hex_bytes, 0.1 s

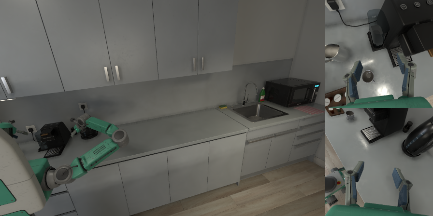R -750 622 1115, -62 70 34, 49 0 87, 69. L -1255 630 1152, 9 78 62, 97 -21 13, 81. Base. Camera 876, -3 37 93, 100 7 0

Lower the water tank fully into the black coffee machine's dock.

done
